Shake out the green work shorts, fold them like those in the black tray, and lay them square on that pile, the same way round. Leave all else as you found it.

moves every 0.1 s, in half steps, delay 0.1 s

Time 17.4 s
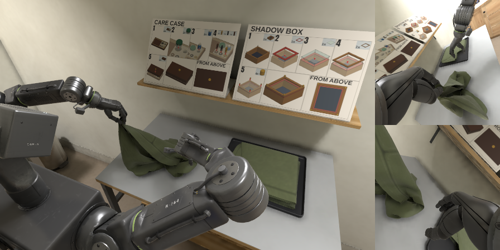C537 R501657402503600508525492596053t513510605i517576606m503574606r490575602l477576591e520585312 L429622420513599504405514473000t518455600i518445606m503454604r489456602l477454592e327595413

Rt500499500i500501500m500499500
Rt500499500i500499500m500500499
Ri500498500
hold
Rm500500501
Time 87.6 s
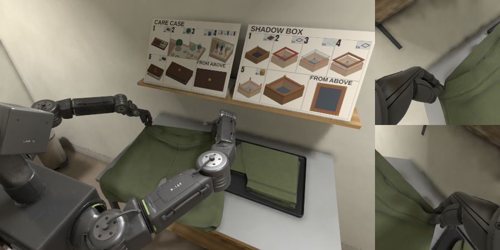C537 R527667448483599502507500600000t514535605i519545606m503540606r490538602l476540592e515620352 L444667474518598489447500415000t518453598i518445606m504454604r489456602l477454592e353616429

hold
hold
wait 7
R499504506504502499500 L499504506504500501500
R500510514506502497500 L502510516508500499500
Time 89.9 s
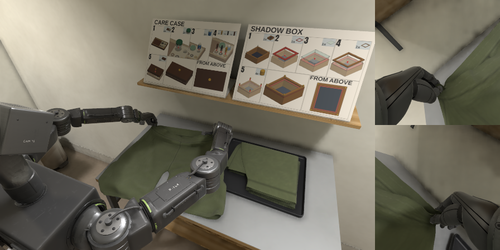C537 R531682464493596527515474595000t514536605i519545606m503540606r490538602l476540592e509634360 L448682491524596515447526419000t518453598i518445606m504454604r489456602l477454592e361629429

R502530516517508492500 L505532521519502492500
R502528512515506494500 L504528517515500494500e517534496
R499518508 L501520510511500495500e514520498
R498508502506502499500 L499508504e512510500
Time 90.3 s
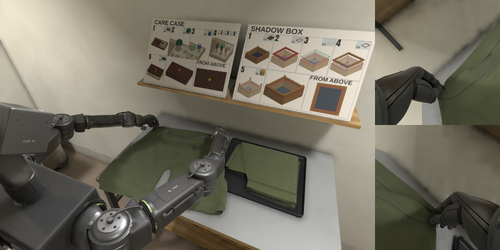C537 R532687468498593537518464592000t514536605i519545607m503540606r490538602l476540592e507639361 L449687495528593524448536423000t518453598i518445606m504454604r489456602l477454592e362634429

hold
hold
hold
hold
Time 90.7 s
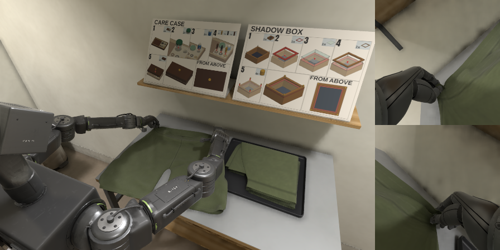C537 R532688468498592538518463591000t514536605i519546607m503540606r490538602l476540592e507640361 L449688495529592525448537423000t518453598i518445606m504454604r489456602l477454592e362635429

hold
R498496500t506545469i495471484m502486491 L500498500t501476482i498529487m500508496
R500494502t503533482i497479490m501491494r500502500l500501500 L501496504t498488493i499522492m499504498r500497500l500498500
R499494506t499508496i498495497m500504498r500508500l500507500 L503496506t495509503i499510497m499498500r500494500l500494500
R499494508t498501499i499497499m500502499r500505500l500505500 L505496507t494518506i499505499m499496501r500494500
R497494508t497494499i499501498m499507499r500508501l500506500 L505494507t492524505i498501498m500492501r500492500l500492500
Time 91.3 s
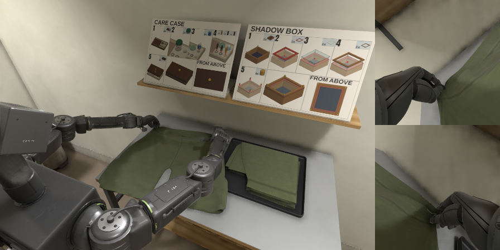C537 R533688469498592538518463591000t515536605i518548607m504543606r490542602l476544592e505640363 L450688496529592525448537423000t519457600i519446606m503453604r489452602l477451592e364634428

R499494506t497497499i499496498m500503499r500502501l500502500 L503494506t493519504i499502499m500495502r500497500l500497500
R499492506t497492498i499503497m500509499r500506500l499506500 L503494506t495517501i499495500m500493501r500494500l500494500
R499492506t498496499i499501499m500504500r500502500l500504500 L503494506t500504500i500497500m500498500r500497500l500497500
R499492506t498491498i500508498m500507500r500507500l500507500 L505494505t501502499i500493500m500495499r500493500l500493500
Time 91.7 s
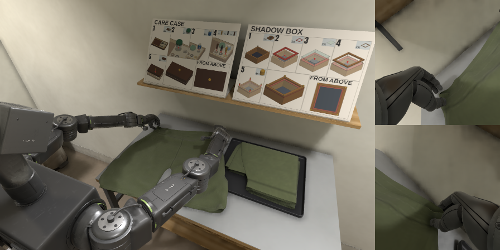C537 R533687471498592538518463591007t513529604i517548604m503549605r490548602l476549592e500641367 L451687498529592525448537423023t511481605i517446605m503445606r489446602l477444592e366634428

R496494503t499494500i500506501r500506500l500506500e444498541 L505496505t502497500i500497500m500499500r500498500l500498500
R494496499t500492501i501510501m500508500r500509500l500508500e453498534 L503496506t501503500i500494500m500494500r500494500l500494500
R493498495t501492501i500509501m500509500r500510500l500509500e469500522 L503494506
R495498493t501494501l501508500e485500510
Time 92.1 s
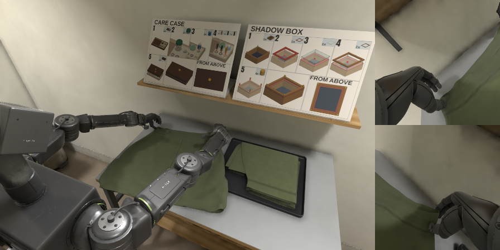C537 R533687473498592538518463591023t512521604i518557605m503557605r490556602l476557592e493640373 L452687500529592525448537423029t512481605i517441605m503440605r489440602l477438592e368633428

Re494502503
Li500499500
hold
hold
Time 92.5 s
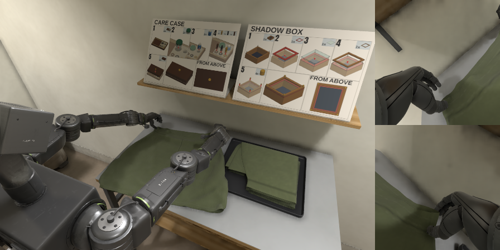C537 R533687473498592538518463591033t512516605i517562605m503562605r490562602l477564592e492640373 L452686500529592525448537423033t512483604i518438605m503438605r489438602l477436592e369633428

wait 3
L499500494
hold
hold
L497498496
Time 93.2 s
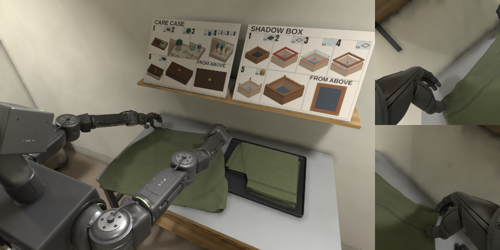C537 R533687473498592538518463591034t512516605i517562605m503562605r490562602l477564592e492640373 L452686500529592525448537423033t512483604i518438605m503438605r489438602l477436592e369633428

hold
hold
L499498496
R497486496t500496500i500505501m500505501r500505500l500505500e526494483 L499490494t500504500i500496500m500496500r500496500l500495500
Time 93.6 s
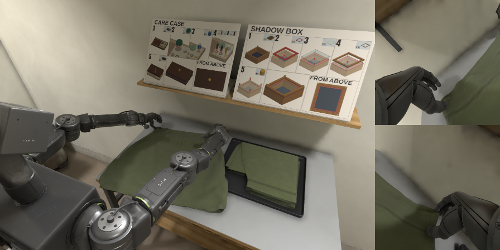C537 R533687473498592538518463591034t512516605i517562605m503562605r490562602l477564592e492640373 L452686500529592525448537423033t512483604i518438605m503438605r489438602l477436592e369633428

R495464491t500494500i500507501m500506501r500507500l500507500e568478458 L499468494t500507500i500494500m500493500r500493500l500494500
R494448487t500496500i500504500m500504500r500504500l500504500 L497446492t500504500i500497500m500496500r500496500l500496500
R490438481t500496500i500504500m500504500r500504500l500504500 L497436490t500505500i500496500m500496500r500496500l500496500
R489440476500496500500 L496440487502502502500i500497500
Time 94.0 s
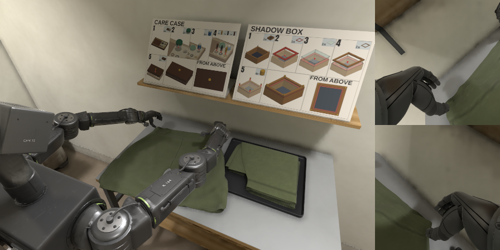C537 R533680472498592538518463591044t512511605i517568605m503568605r490568602l477570592e503635366 L452679499529592526448537423044t512489605i518433605m503432605r489432602l476430592e367629429

R487450474497490496500m500502500 L494454485503508504500
R486460470493484493500 L494466481507514509500
R483466462491478489500 L497476473508520513500
R482470451489474489500 L498476467510524515500
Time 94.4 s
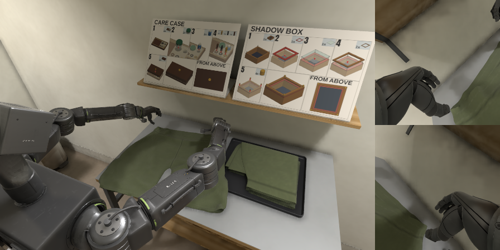C537 R532673468499594535510465593048t512509605i517570606m503570605r490570602l477572592e510629360 L451673497527593527442537428048t512491605i518430605m503431605r489430602l476428592e364625429

R480472437488472486500 L501480458510526515500
R477474427486470484500e542464443 L502480450510526515500e484466498
R472474416486468484500e543462435 L505482442512528518500
R469478407486466484500e541466431 L508484438512530520500
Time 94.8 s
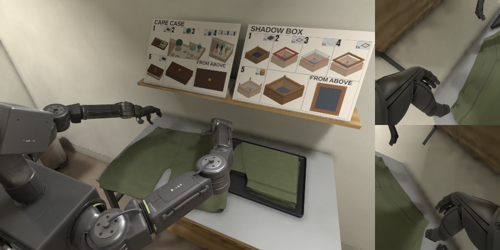C537 R528669457502596529492472596048t512509605i517570606m503570605r490570602l477572592e517622350 L452670490522593529429536440049t512491605i518430605m503431605r489430602l476428592e360619429

R466478401484464484500e538472426 L510486437514530520500
R464480399484462482500e532472425 L512488437514530520500
R462482402484462484500 L513490443512530518500
R461484408485460488500 L514490449510530517500
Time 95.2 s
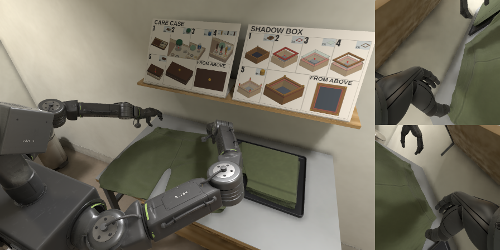C537 R523666441507597522470481594048t512509605i517570606m503570605r490570602l477572592e523617336 L454668480517593533416531456049t512491605i518430605m503431605r489430602l476428592e359614428

R461484412485458492500 L516492456506528515500
R462484417486456496500 L517492460504526513500
R462484419488456500500 L517492462503526510500
R461486423488456500500 L517492464501524508500
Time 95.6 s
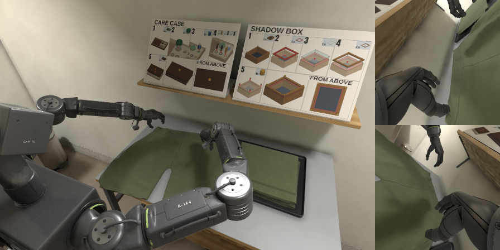C537 R517664427506599516448489585048t512509605i517570606m503570605r490570602l477572592e526617327 L457667473515593534408525471049t512491605i518430605m503431605r489430602l476428592e361610427

R459486426488458500500e506498467 L514492466501524506500
R458488430488458500500 L514494468501522506500
R460488432488460502500 L516494470501520508500e516496498
R462490437490462503500 L516494472501520508500e520496499
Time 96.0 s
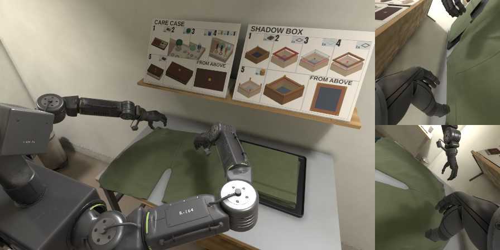C537 R511662415503599511430494571048t512509605i517570606m503570605r490570602l477572592e527617321 L460666468515593533404522483049t512491605i518430605m503431605r489430602l476428592e363608427

R463490441490466501500 L515494474501520508500e516504500
R465492445490468501500 L515496476501518506500e512512502
R464492449490468501500 L515498478501518506500e512516502
R466494451492470501500 L514498482501516504500
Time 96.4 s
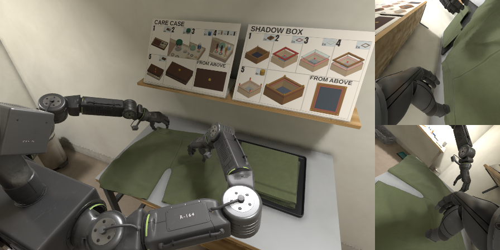C537 R505661405501600506418498557048t512509605i517570606m503570605r490570602l477572592e528617318 L463665464514594532402517494049t512491605i518430605m503431605r489430602l476428592e365609427

R468494454492472501500 L514498486501516504500
R467496456492474501500 L514498486501514504500
R469496460492474501500 L514498488501514506500
R472498466494478499500 L511498489501512504500
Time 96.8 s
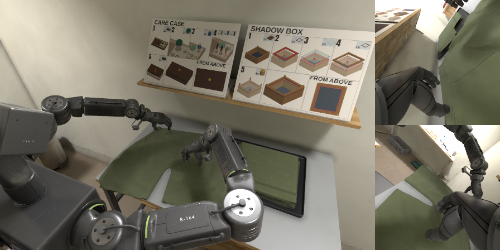C537 R500660398500600501410499543048t512509605i517570606m503570605r490570602l477572592e528617316 L465665462514594531401514503049t512491605i518430605m503431605r489430602l476428592e367611427

R481498477496486499500
hold
hold
hold
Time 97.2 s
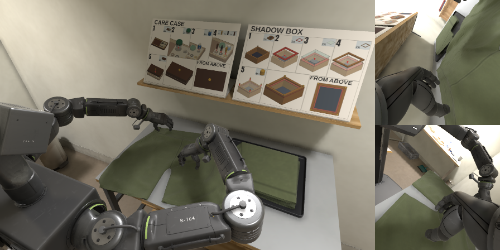C537 R498660395500600500407500538048t512509605i517570606m503570605r490570602l477572592e528617315 L467665461514594531401513506049t512491605i518430605m503431605r489430602l476428592e368612427

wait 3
R496500499 L496498499
R496500501 L496498501
hold
L498498500
hold
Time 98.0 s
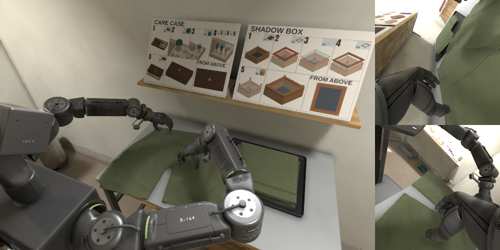C537 R497661395500600500407500538048t512509605i517570606m503570605r490570602l477572592e528617316 L466665462514594531401513506049t512491605i518430605m503431605r489430602l476428592e368612427

R498498498
hold
L496498499
R494498499 L492498499 B500499499
R490498501500498500500 L488498500500498500500 B501498498
R486498502 L484498500 B502497497
